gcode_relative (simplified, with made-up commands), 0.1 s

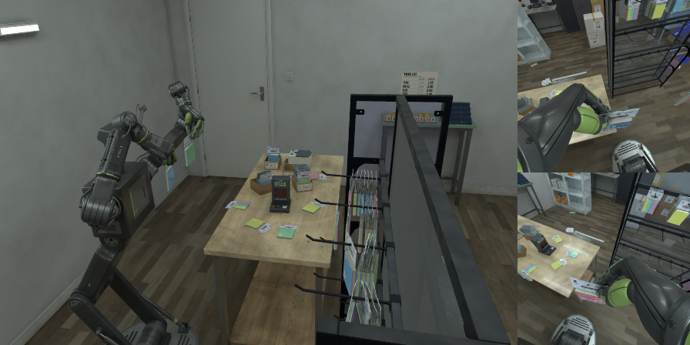R 315 -146 557, -11 47 -88, 99 0 -13, 0, tips 15 40 124, 24 51 125, 7 53 125, -10 43 56, -22 42 51. L 314 157 552, -13 -47 -87, -99 0 15, 0, tips 15 -40 124, 24 -50 126, 6 -53 125, -10 -43 56, -22 -41 51. Base. Camera 862 -1424 1091, -15 90 -40, 99 14 -4

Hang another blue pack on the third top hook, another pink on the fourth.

T1 G91 G1 X-0.1 Y-1.9 Z-0.1
T2 G91 G1 X0.0 Y-1.7 Z0.2
M100 (base) 7.3 -9.7 0.0
